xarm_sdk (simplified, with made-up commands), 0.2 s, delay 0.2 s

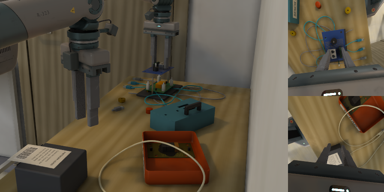R 561 -186 142, -1 0 -100, 89 -46 -1, 42. L 542 425 121, 0 -1 -100, -99 11 0, 41. Base. Camera 944 -843 466, -32 88 -34, 94 35 2
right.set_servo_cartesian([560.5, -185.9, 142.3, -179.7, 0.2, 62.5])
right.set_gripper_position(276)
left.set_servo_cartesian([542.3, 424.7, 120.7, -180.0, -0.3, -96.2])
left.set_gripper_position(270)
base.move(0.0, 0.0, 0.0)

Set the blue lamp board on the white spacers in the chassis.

right.set_servo_cartesian([560.6, -186.0, 142.4, -179.7, 0.2, 62.5])
left.set_servo_cartesian([542.9, 458.7, 85.0, -179.9, 0.1, -96.2])
left.set_gripper_position(230)
base.move(0.1, 0.0, 0.0)
